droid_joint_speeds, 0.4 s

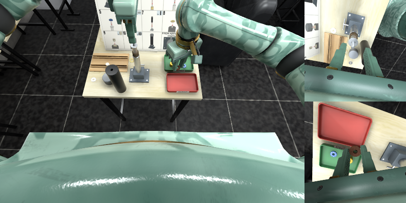R joints 73 29 -73 105 113 -123 85, 453 -106 903, 0 0 -100, -47 88 0, 24. L joints 93 20 -75 95 134 -132 30, 481 63 1030, 0 1 -100, -100 2 0, 37. Torso joints 311. Base. Head 0 69. Camera 133 0 1320, 36 0 -93, 0 -100 0

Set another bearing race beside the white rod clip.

[-0.51, 0.32, 0.18, 0.06, -0.51, 0.27, -0.49, 0.83, 0.00, -0.01, 0.00, -0.01, -0.01, 0.00, 0.00, 0.66, 0.001, 0.000, 0.000, 0.000, 0.00, 0.00]
